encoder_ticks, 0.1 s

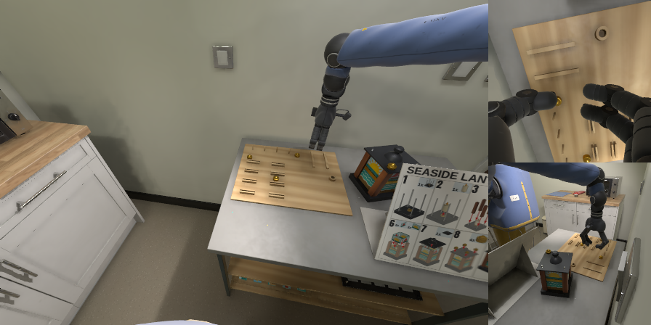R joints 113 18 -118 88 -71 23 -18, 847 -62 124, -1 -1 -100, -100 9 1, 32, tips 0 -28 158, 15 26 160, -15 26 160. Torso joints 590. Base. Camera 137 23 612, 70 23 -68, 32 -95 0
3337,2257,706,3045,1237,2310,1847,32,0,-28,158,15,26,160,-15,26,160,590,0,0,2048

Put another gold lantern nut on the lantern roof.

3296,2207,708,2985,1255,2292,1897,32,0,-28,158,15,27,160,-15,27,160,589,0,0,2048
